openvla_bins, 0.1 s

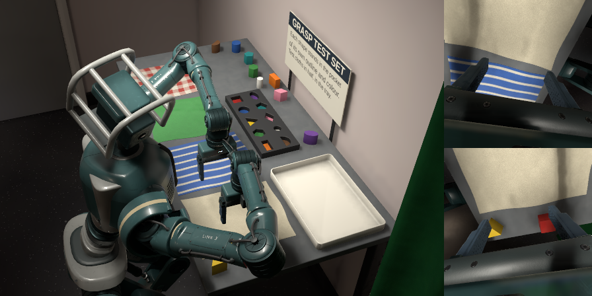R 54 192 1479, -2 75 66, 94 -20 26, 97. L -15 76 1616, -1 76 65, -94 22 -27, 94. Base. Camera 1247, 0 -75 -66

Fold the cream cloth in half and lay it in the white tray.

133 135 135 128 128 128 163 133 135 136 128 128 128 164 128 128 128
